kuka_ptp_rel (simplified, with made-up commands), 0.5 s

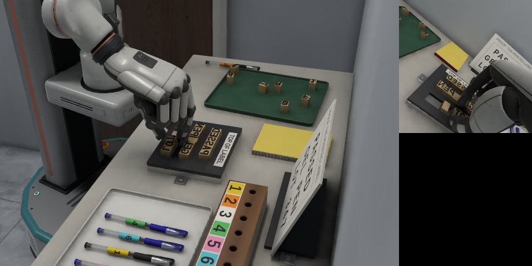R joints 51 13 100 29 69 -111, 533 -329 57, 12 2 -99, 95 30 12, 8, tips 29 42 177, 30 86 178, 7 57 90, -14 54 83, -30 54 78. Torso joints 295. Camera 1029 -981 598, -46 70 -55, 84 54 -2

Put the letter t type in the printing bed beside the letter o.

PTP_REL {A1 -4.66, A2 -6.26, A3 4.08, A4 -4.73, A5 9.27, A6 -6.93}
GRIP(8.3)
